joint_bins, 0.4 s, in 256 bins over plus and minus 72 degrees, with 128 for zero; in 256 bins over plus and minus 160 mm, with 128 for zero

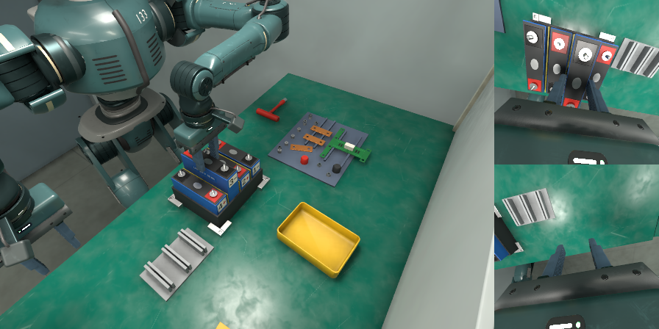R joints 102 75 -90 110 -84 99 -150, 401 -372 991, 0 0 -100, 8 -100 0, 46. L joints 95 9 -91 94 -85 89 -91, 405 -37 947, -1 0 -100, 8 -100 0, 39. Torso joints 356. Base. Camera 791 -312 1425, -47 49 -73, 76 65 -4

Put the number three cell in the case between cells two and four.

128 128 128 128 128 128 128 106 123 128 124 128 122 123 128 67 128 128 128 128
